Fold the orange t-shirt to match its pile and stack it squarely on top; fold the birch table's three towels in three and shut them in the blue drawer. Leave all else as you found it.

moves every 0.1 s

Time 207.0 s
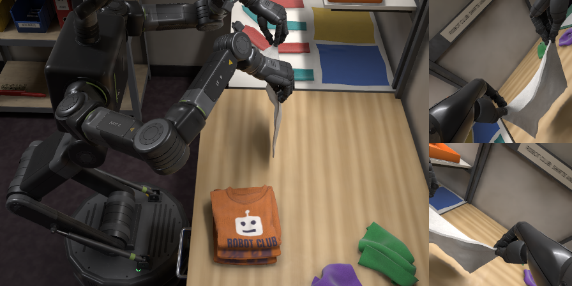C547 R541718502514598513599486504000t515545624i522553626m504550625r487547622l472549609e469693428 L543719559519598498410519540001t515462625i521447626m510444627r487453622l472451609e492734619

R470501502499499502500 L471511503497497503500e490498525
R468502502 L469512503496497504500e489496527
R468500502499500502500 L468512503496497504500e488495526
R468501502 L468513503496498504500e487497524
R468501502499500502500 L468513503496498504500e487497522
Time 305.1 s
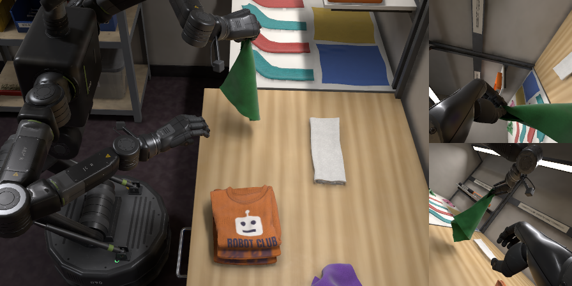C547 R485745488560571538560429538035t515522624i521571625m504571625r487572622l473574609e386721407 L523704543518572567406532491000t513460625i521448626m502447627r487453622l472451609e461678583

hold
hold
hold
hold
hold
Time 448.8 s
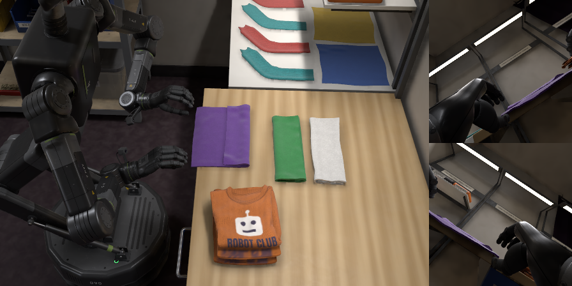C547 R472797509593534513534406505030t515524624i521569625m504569625r487570622l472572609e417770430 L474797568592535479466594508030t515476624i521431626m504431626r488430622l472428609e434770650

R501500500
hold
hold
R503501500 L502501500
R505502500 L504503500500500499500
R508504500500500499500 L507505499
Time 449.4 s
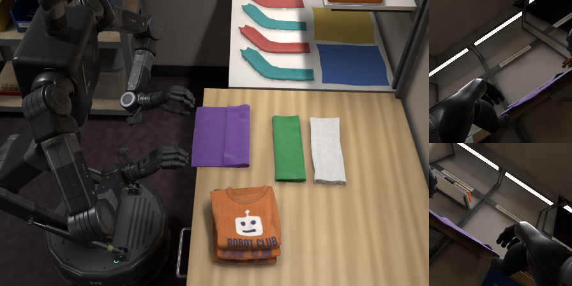C547 R473798509593534513534406504030t515524624i521569625m504569625r487570622l472572609e418770431 L475798569592534480467594508030t515476624i521431626m504431626r488430622l472428609e434770650

R510504499 L509505499499499499500
R512504499500501499500 L512505500499499499500
R513503499500501499500e508500504 L513503500499500498500
R513502499500500498500 L513502500
R513502498 L512501500500500499500
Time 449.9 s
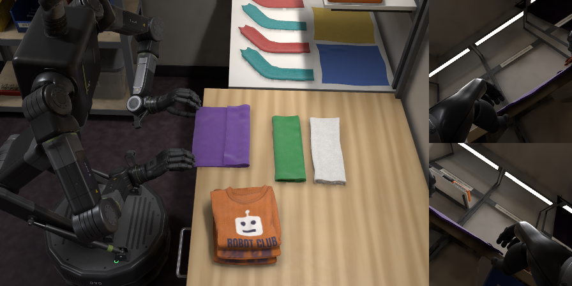C547 R478800508594532512531405504030t515524624i521569625m504569625r487570622l472572609e421770432 L481800568593531480469595507030t515476624i521431626m504431626r488430622l472428609e436770648

R510501499 L510501500
R507500500 L507500500500500499500
R503499500
R501499500 L501499501
hold
hold
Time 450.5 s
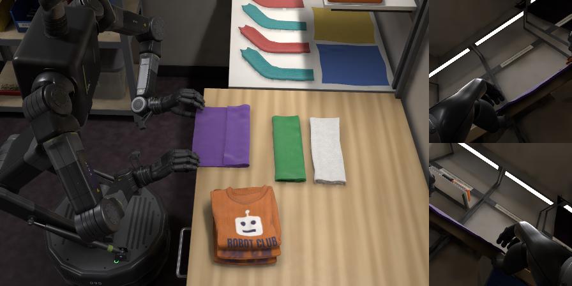C547 R482800508594531512531405504030t515524624i521569625m504569625r487570622l472572609e422770433 L484800568593530480470595507030t515476624i521431626m504431626r488430622l472428609e437770648

hold
Rt500505500i500495500m500495500r500494500l500495500 Lt500495500i500506500m500505500r500506500l500505500
hold
Rt500505500i500495500m500495500r500494500l500495500 Lt500495500i500507500m500506500r500506500l501505500
Rt500504500i500495500m500495500r500494500l500495500 Lt500496500i500507500m500506500r500506500l501506500
Rt500504500i500495500m500495500r500494500l500494500 Lt500496500i500507500m500506500r500506500
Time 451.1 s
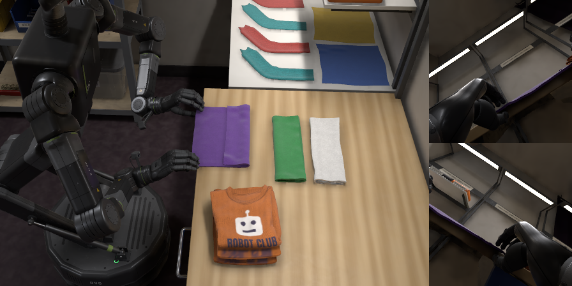C547 R482800508594531512531405504017t515531624i521562626m504562625r487562622l472565609e422770433 L484800568593530480470595507015t515470624i521440626m504439626r487439622l473436609e437770648

Rt500504500i500495500m500495500r500494500l500494500 Li500507499m500506499r500506500l500505500
Rt500504500i500495500m500495500r500494500l500494500 Lt500496500i500507499m500506499r500506500l500505500
Rt500504500i500494500m500495500r500494500l500494500 Lt500496500i500506500m500505500r500506500l500505500
Rt500504500i500494500m500494500r500494500l500494500 Lt500496500i500505500m500504500r500506500l500505500
Rt500505500i500493499m500494499r500494499l500494500 Lt500496500i500507499m500505500r500506499l500505500
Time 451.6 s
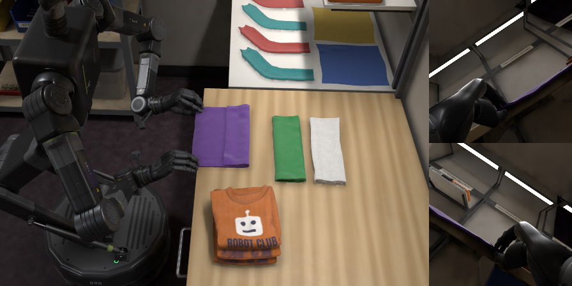C547 R482800508594531512531405504005t515537624i522556626m504557627r487552622l472555610e422770433 L484800569593530480471595507004t515465625i521447626m504445626r487448622l472444609e437770648

R500501500500500500500t500505500i500492499m500493499r500494499l500494500 Lt500495500i500507498m500506500r500506499l500505500
Rt500505500i499492499m500492499l501495500 Lt500494500i500504499m500507499l500506500
Rt500506500i499497499m500495499r501500500 Lt499492499m500503498l500505500
R501502500t500508499m500498498 Lt500488496i499508497m500506497
Rt500509499 Lt502471487i497518492m501512494
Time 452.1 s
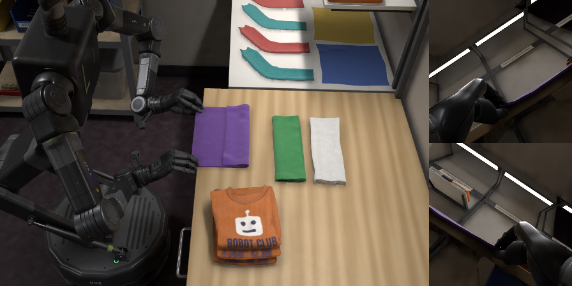C547 R481800508594531512530405504001t515540626i521556627m504556627r488549621l473549610e422770433 L484800569593530480471595507001t516463625i522447626m503446627r487453621l472451609e437770648

Rt501511496i499491497m500492497r500499500 Lt505458476i496527487m502517492r501504498
Rt503527487i498481492m501487494r500498499 Lt506454472i495529485m502518491r501505498
Rt506542475i497471486m502481491r501496498 L501502500i493528485m503517491
Rt507546472i498469485m502481491r501495498 Lt505455474i495527486m504516492
Lt506454473i496528485m503517491
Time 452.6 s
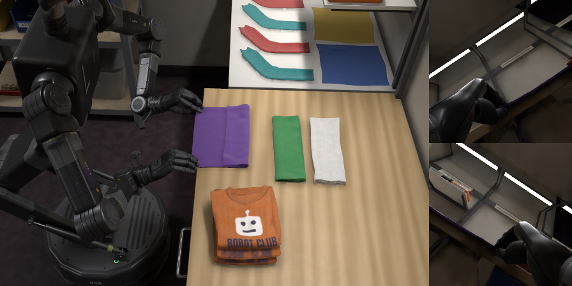C547 R481799508594530512530405504000t515544625i522555627m503553627r488547621l473549610e422770433 L484800568593530480471595507000t516463625i522449626m502448627r488458619l472451609e437770648

Lt506453472r500501500
Ri496470485
Rm502482490 Lm503518491
hold
hold
hold
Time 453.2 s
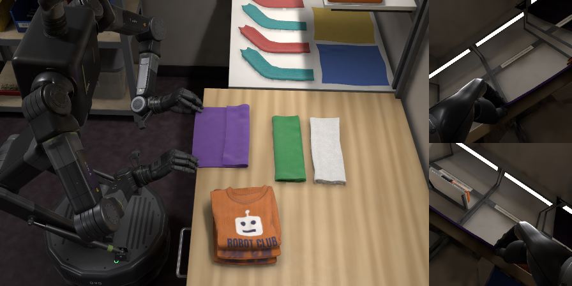C547 R481799508595530512530405504000t515544625i522554627m502552627r488546621l473549610e422770433 L484800569593530480471595507000t516462625i522448626m503448627r488458619l472451609e437770648

R501501499500500503500 L501500500500500504500
R501499499500500506500 L502497500500500506500
R502495499501500509500r500497498 L502493500500500510500
R502492499501500512500m503484491 L502490499500500512500e504487509
R502488499501500514500 L503487499500500514500m502517490
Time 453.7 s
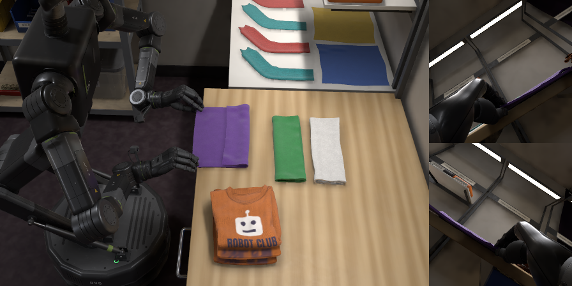C547 R482797508590543513543410504000t515544625i522554627m503550626r488543619l473549610e421767430 L484797568588543480458590507000t516462625i522448626m503449627r488458619l472451609e437767651

R504485500501501515500 L504485500501500515500
R505484500501501515500 L506484500501501516500
R507484500501500515500e506482491 L507484500500501516500
R508485500501499516500 L508485500500500515500t506453471
R509486500501500516500 L509486500501500515500
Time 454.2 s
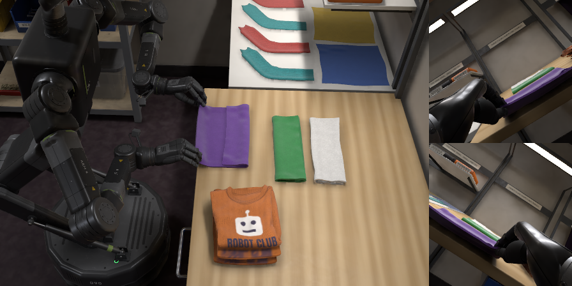C547 R485791508575565514565424502000t515545625i522554627m503550626r488543619l473549610e423759425 L487791568573565480435576508000t516463625i522449626m504449627r488458619l472451609e439758656

R509487500500500516500 L509487500501500516500
R509487500500500515500 L510487499501500516500e511479504
R510487499501500515500 L510488500501500516500e511478503
R510489500501500516500 L511489500501500515500e511478502
R511489499501500516500 L511490500500500516500
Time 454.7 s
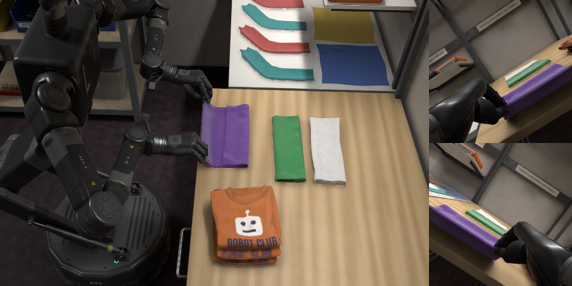C547 R489786508555582514583445502000t515545624i522555627m503550626r488543619l473549610e427750423 L492786568553582481417556509000t516463625i522449626m504450627r488458619l472451609e443748658

R511490500501500516500 L512490500501500516500
R512490499501501516500 L513490500501500516500
R513490500500501516500 L514490499501500516500
R514491500500500516500e515479503 L514491499500500516500
R514492499501500516500e514479503 L514492499501500516500
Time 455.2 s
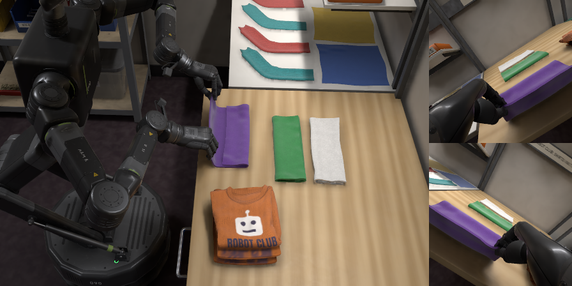C547 R495782508530594515595469501000t515545624i522555627m503550626r488543619l473549610e434741423 L498782568529594482405531509000t516463625i522449626m504450626r488458619l472451609e448738658

R515493499501500516500 L514494500501500516500
R515495500501500516500 L515495499501500516500e511481494
R516497500501500515500 L516497500500500516500
R516499499501500515500 L517498499500500515500
R517499499501500515500 L517499500501500515500
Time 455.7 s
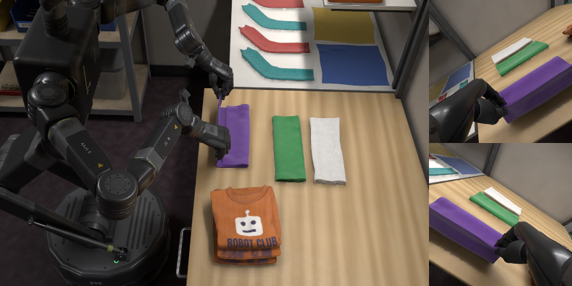C547 R502781507504599517600496501000t515545624i522555627m503550626r488543619l473549610e440733426 L505781567502599483401504510000t516463625i522449626m504450626r488458619l472451609e454730654

R517498499501500516500 L518499500501500515500
R518499499500500516500 L518499500501500516500
R518500499500500515500 L518501499501500516500
R519504500501500515500 L520504499501500515500
R520508499501501515500 L520509499501500515500
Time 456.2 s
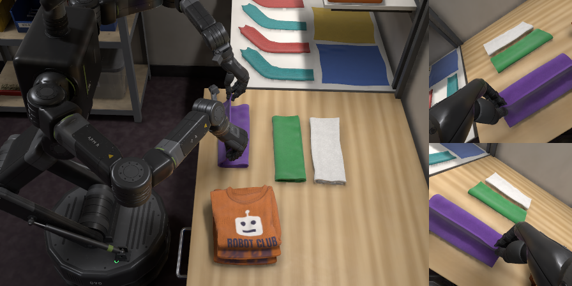C547 R511782507477596518597524502000t515545624i522555627m503550626r488543619l473549610e448731434 L514782567475596485403476510000t516463625i522449626m504450626r488458619l472451609e460727646

R520513499501501515500 L520513499500500515500
R519515500500500514500 L519515499500499515500
R516516500500500513500 L517516500501499513500
R514515500500500511500 L514516500501500511500e511504475
R510514499500500508500 L510514500501500508500i496528485
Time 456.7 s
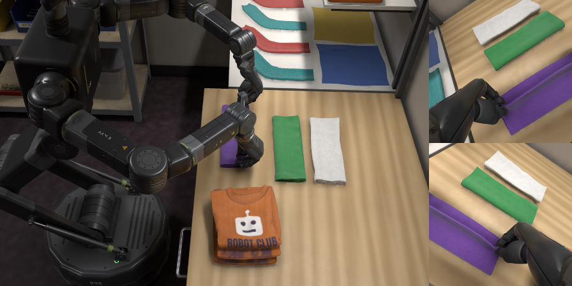C547 R518789507456588518590544502000t515545624i522555627m503550626r488543619l473549610e457733445 L522790567455588485411455509000t516463625i522449626m504450626r488458619l472451609e467730634

R507511499500500505500 L507510500500500505500
R503506499500500503500 L503505500
L501501500
hold
hold
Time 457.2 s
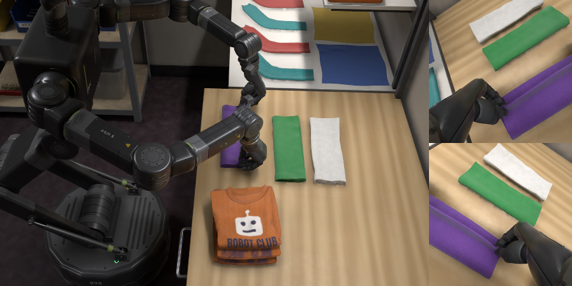C547 R520792507452586519587549502000t515545624i522555627m503550626r488543619l473549610e459734449 L524792567451586485413452509000t516463625i522450626m504450626r488458619l472451609e468731630

R499499500
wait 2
R498499500 L498498500
L497498500
hold
L499499500500500501500
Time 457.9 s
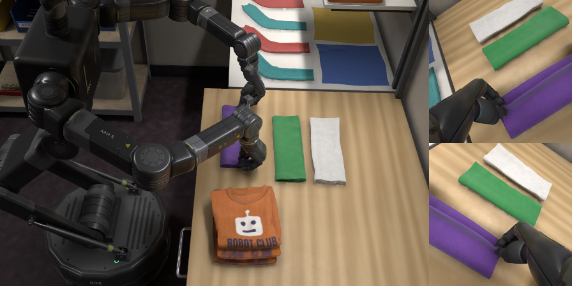C547 R520792507452586519587549502000t515545624i522555627m503550626r488543619l473549610e459734449 L524792567451586485413452509000t516463625i522450626m504450626r488458619l472451609e468731630

hold
L499499500
hold
R499497501t506538477i497473487m502489493r500502501l499501500 L500498501t505457475i497524487m501512493r500498500l500499500
R500495501t503517491i498490496m501500497r499510502l498508501 L501496500t502476489i499506497m500501497r499489502l499495500
R501494500t500492499i499505498m500512499r499518503l498515501 L503494500t499501498i500491499m501488499r497478504l499484501
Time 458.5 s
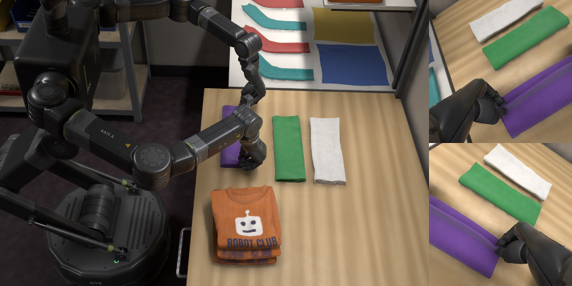C547 R520792507452586519587549502000t515546624i522556627m504551626r488546620l472551610e459734449 L524792567450585485413451509000t516461625i521447626m502452625r488455620l472450609e468731630

R502494500t500482500i499510498m500512499r499519502l500515500 L503493500t499512500i499489499m501483501r499478503l500483500
R501495500t500479501i499511498m500516500r500512501 L503495500t499516501i499487499m501483501r501487500
Rt500484501r500507500l501506499 Lt499512501r501494499l501494499
Rt500495500i500503500m500504500l501504499 Lt500504500i500496500m500497500
Ri500499500 Lt500499500m500501500
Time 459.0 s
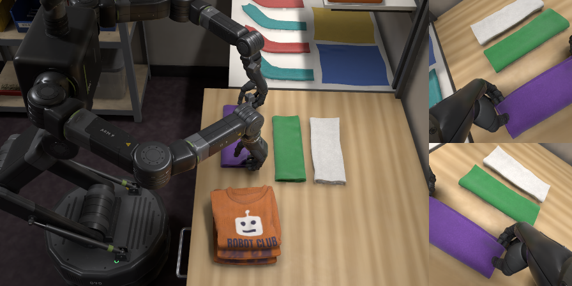C547 R521790507452586519587549502028t515525624i521568625m504568625r487566622l472568609e459733449 L525790567450585485414451509027t515474624i521432625m504432625r487434622l472432609e469730629

Rt500502500m500498500 Lt500499500i500501500l500499500
Lm500501500
hold
R500498500 L499498500500500499500
R502496500500500498500 L501495500500500497500
R504493500500500496500e500494498 L503492500500500495500
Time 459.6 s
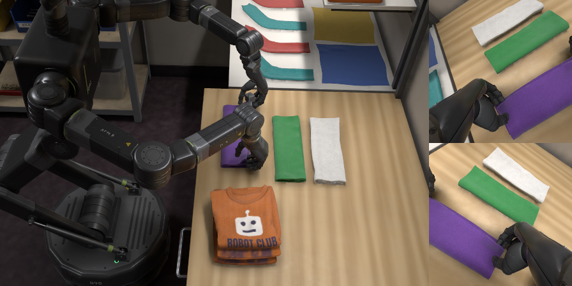C547 R522790507453586519588547502024t515527624i521566625m504566625r487567622l473569609e459733449 L526789567452587485412453509024t515473624i521433625m504433625r487433622l472431609e469730629

R505489500499501493500 L504490500500500493500
R505487500499501491500 L504488499500500491500
R502485501498500489500 L501486499502500489500
R498485500496500488500 L498485499503499488500
R496484500495501487500 L496486498503499487500
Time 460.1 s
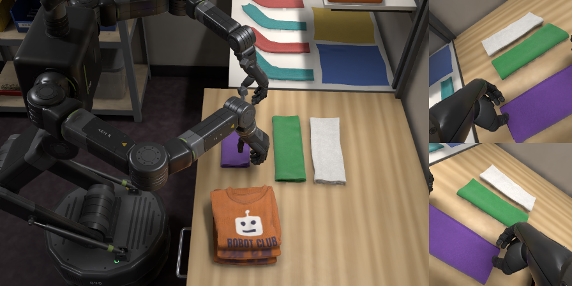C547 R524785507467593516594534500024t515527624i521566625m504566625r487567622l473569609e457730445 L528784566466593487406467508024t515473624i521433625m504433625r487433622l472431609e467727633

R494485499495501487500 L495487498503499487500
R492487499496501488500 L493488498503499487500
R491488499496501488500 L492488497504499487500e496491509
R489489499496501489500 L490490497504499488500e497491507
R488490498496500490500 L489492497503500490500
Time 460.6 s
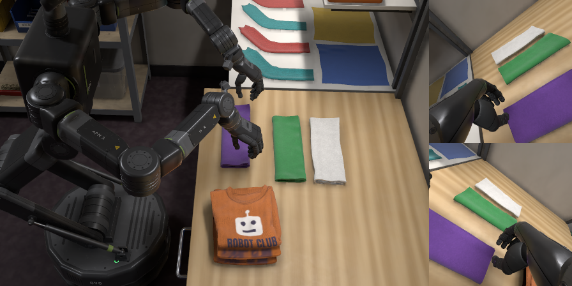C547 R521778506490599508599510496024t515527624i521566625m504566625r487567622l473569609e453727439 L525779565490599493401490505024t515473624i521433625m504433625r487433622l472431609e465723638

R489493499497500492500 L490495498502500492500
R491495499498500495500 L492496499501500494500
R494497500499500497500 L495497499
R497499500499500499500
L499499500
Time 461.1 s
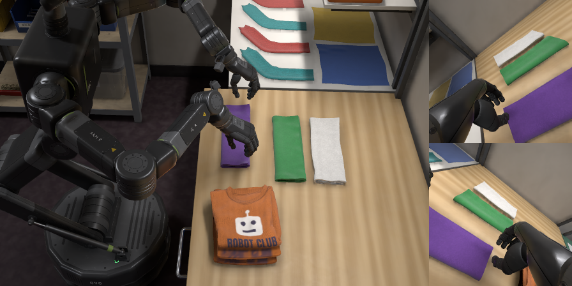C547 R518777505497600505600503496024t515527624i521566625m504566625r487567622l473569609e451727436 L523778564497600495400497505024t515473624i521433625m504433625r487433622l472431609e465722640

hold
hold
R493496496500500498500t500494500i500507500m500507500r500507500l500506500
R487493491499500496500t500492500i500508500m500508500r500508500l500508500
R479491484498500493500e482495480
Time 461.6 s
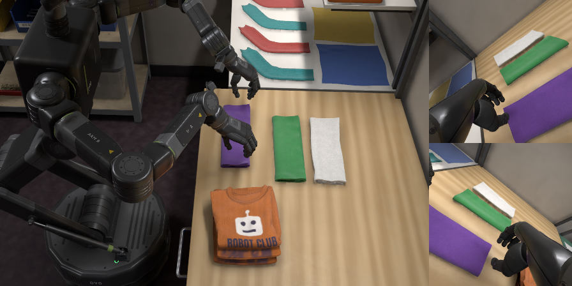C547 R515775503501600505600500496037t515521624i521573625m504573625r487573622l472575609e449726434 L523778564496600495400497505024t515473624i521433625m504433625r487433622l472431609e465722640

R474490480498500491500
R470489475498501489500
R468490472498501488500
R468492470497500487500
R469495470497500487500
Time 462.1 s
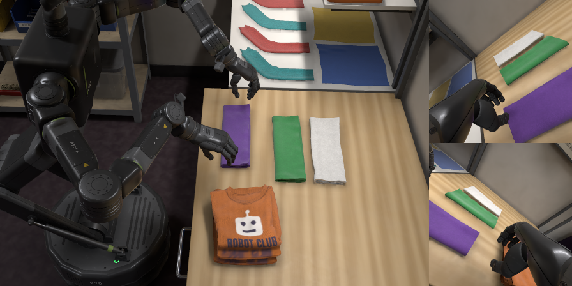C547 R503771491519598501598481495040t515519624i521574625m504574625r487575622l472577609e433726420 L523778564496600495400497505024t515473624i521433625m504433625r487433622l472431609e465722640

R471497469498500488500
R473500468499500488500
R475502465499500488500
R477504462499500488500
R478506460499500488500
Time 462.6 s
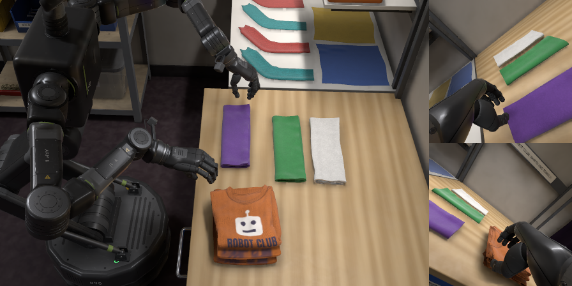C547 R490772471542591498591458496040t515519624i521574625m504574625r487575622l472577609e405726408 L523778564496600495400497505024t515473624i521433625m504433625r487433622l472431609e465722640

R479509460499500488500
R479511460499500488500
R479512461499500488500
R479513466499500488500
R478514469499500489500e469491503
